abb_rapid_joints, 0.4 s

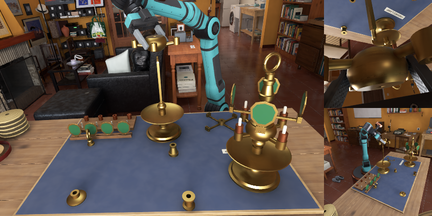R joints 30 9 65 46 101 -79, 707 -195 1251, 36 61 -71, -86 51 0, 83. Base. Camera 1446 59 1405, -83 -28 -47, -28 96 -8
MoveAbsJ [30.3,8.9,65.2,45.9,100.7,-78.5], vmax, fine, tool0;
g_MoveTo 83.4;
Set_base [0.0,0.0,0.0];

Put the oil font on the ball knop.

MoveAbsJ [30.4,8.2,67.4,45.6,100.0,-79.5], vmax, fine, tool0;
g_MoveTo 73.4;
Set_base [0.0,0.1,0.0];
